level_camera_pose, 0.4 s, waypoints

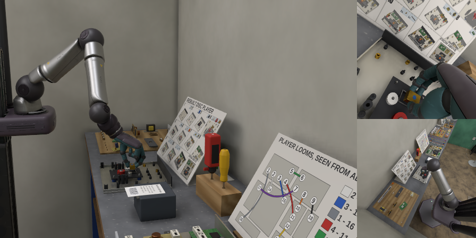R -174 490 1458, 1 100 0, 98 -1 21, 16, tips 15 32 124, 24 63 125, 6 63 125, -10 42 56, -22 41 51. Base. Camera 1368, 0 21 98, 100 -1 0
R456623614501600500598499521016t500500500i500500500m500500500r500500500l500500500 B500500500

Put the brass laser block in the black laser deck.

R456623615501600500598499521001t501511497i499494498m500496499l501499501
